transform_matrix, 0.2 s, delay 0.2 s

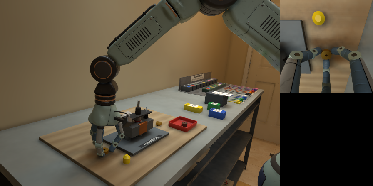R 471 301 28, 0 -1 -100, 49 87 -1, 29, tips 0 -22 146, 19 11 146, -19 11 146. Base. Camera 44 697 353, 59 -77 -24, -78 -62 7
matrix: -0.871 0.491 -0.005 0.471 0.491 0.871 -0.005 0.301 0.002 -0.007 -1.000 0.028; gripper: 0.029; thumb: 0.000 -0.022 0.146; index: 0.019 0.011 0.146; middle: -0.019 0.011 0.146
base: 0.000 0.000 0.000

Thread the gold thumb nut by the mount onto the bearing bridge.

gripper: 0.009; thumb: 0.000 -0.019 0.146; index: 0.017 0.009 0.147; middle: -0.017 0.010 0.147
